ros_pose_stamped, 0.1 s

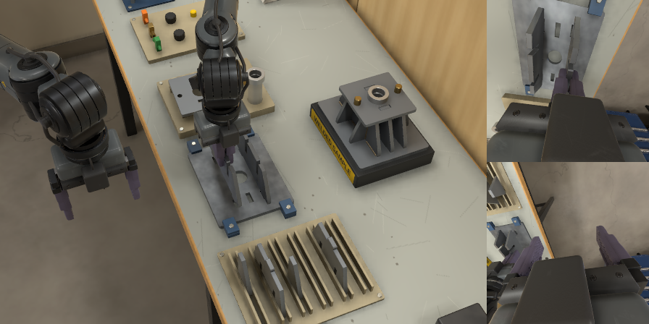R 355 -102 246, 0 0 -100, 0 -100 0, 94. L 221 146 85, 0 0 -100, 0 -100 0, 8. Base. Camera 990 -113 1070, -59 23 -78, 37 93 -1
right_pose: {position: {x: 0.3551, y: -0.1023, z: 0.2460}, orientation: {x: 1.000, y: 0.000, z: 0.000, w: 0.000}}
right_gripper: {position: 0.0940}
left_pose: {position: {x: 0.2210, y: 0.1462, z: 0.0846}, orientation: {x: -1.000, y: 0.001, z: -0.001, w: 0.001}}
left_gripper: {position: 0.0076}
base: {forward: 0.0000, left: 0.0000, turn_left: 0.000}

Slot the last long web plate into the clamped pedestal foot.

right_pose: {position: {x: 0.3555, y: -0.1023, z: 0.2461}, orientation: {x: 1.000, y: 0.000, z: 0.000, w: 0.000}}
left_pose: {position: {x: 0.2214, y: 0.1466, z: 0.0796}, orientation: {x: -1.000, y: 0.001, z: -0.002, w: 0.001}}
left_gripper: {position: 0.0000}
base: {forward: 0.0001, left: 0.0000, turn_left: 0.000}
